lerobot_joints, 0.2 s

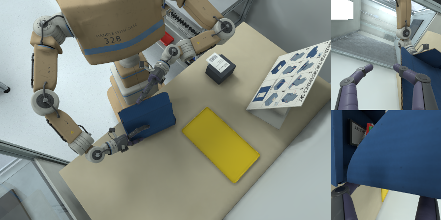R joints 82 29 -115 55 -6 62 59, 494 -115 914, -8 91 -41, -8 40 91, 100, tips 0 -59 146, 0 58 147. L joints 71 28 -84 121 4 -35 92, 430 -76 1127, 54 -84 -3, -32 -17 -93, 47, tips 0 25 144, 0 -38 147. Torso joints 489. Base. Camera 774 -130 1860, -33 15 -93, 45 89 -1
{"right_j1.pos": 81.5, "right_j2.pos": 29.1, "right_j3.pos": -115.0, "right_j4.pos": 54.5, "right_j5.pos": -5.6, "right_j6.pos": 62.0, "right_j7.pos": 59.5, "right_grip.pos": 79, "right_thumb_x.pos": 0.0, "right_thumb_y.pos": -58.7, "right_thumb_z.pos": 146.1, "right_index_x.pos": 0.0, "right_index_y.pos": 57.7, "right_index_z.pos": 146.6, "left_j1.pos": 71.2, "left_j2.pos": 27.7, "left_j3.pos": -84.3, "left_j4.pos": 121.3, "left_j5.pos": 4.2, "left_j6.pos": -35.1, "left_j7.pos": 91.5, "left_grip.pos": 37, "left_thumb_x.pos": 0.0, "left_thumb_y.pos": 25.2, "left_thumb_z.pos": 144.0, "left_index_x.pos": 0.0, "left_index_y.pos": -38.0, "left_index_z.pos": 146.6, "t1.pos": 488.5, "forward.pos": 0.0, "left.pos": 0.0, "turn_left.pos": 0.0}

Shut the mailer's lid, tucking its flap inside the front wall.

{"right_j1.pos": 81.3, "right_j2.pos": 28.7, "right_j3.pos": -114.9, "right_j4.pos": 53.9, "right_j5.pos": -5.5, "right_j6.pos": 62.3, "right_j7.pos": 59.5, "right_grip.pos": 79, "right_thumb_x.pos": 0.0, "right_thumb_y.pos": -58.7, "right_thumb_z.pos": 145.6, "right_index_x.pos": 0.0, "right_index_y.pos": 57.8, "right_index_z.pos": 146.5, "left_j1.pos": 63.3, "left_j2.pos": 27.3, "left_j3.pos": -88.6, "left_j4.pos": 121.3, "left_j5.pos": 16.1, "left_j6.pos": -33.1, "left_j7.pos": 75.0, "left_grip.pos": 51, "left_thumb_x.pos": 0.0, "left_thumb_y.pos": 44.3, "left_thumb_z.pos": 145.7, "left_index_x.pos": 0.0, "left_index_y.pos": -37.5, "left_index_z.pos": 146.7, "t1.pos": 489.0, "forward.pos": 0.1, "left.pos": 0.0, "turn_left.pos": 0.0}
